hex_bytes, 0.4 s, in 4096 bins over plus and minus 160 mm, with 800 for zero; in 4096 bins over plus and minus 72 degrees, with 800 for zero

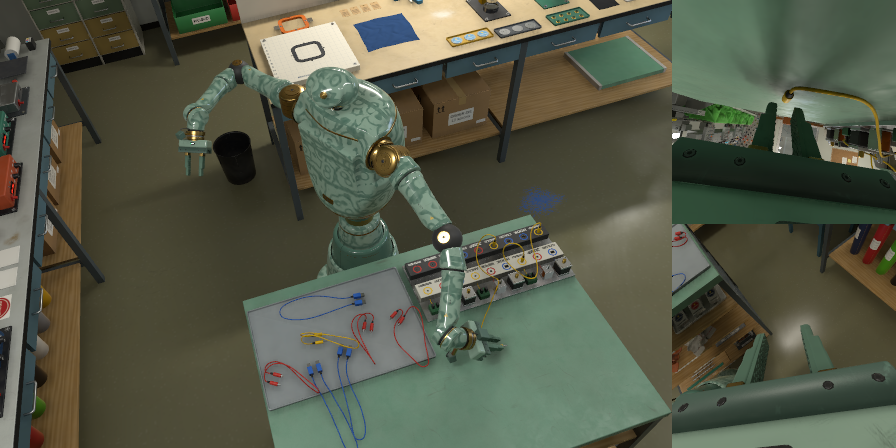R -657 1397 1452, -12 71 -69, -98 1 18, 40. L 360 1608 812, 81 57 14, -16 0 99, 19. Base. Camera 1640, -7 77 64, 100 9 0

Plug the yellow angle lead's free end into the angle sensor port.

800800800800800800A268A37FE877800800800D4A800800800
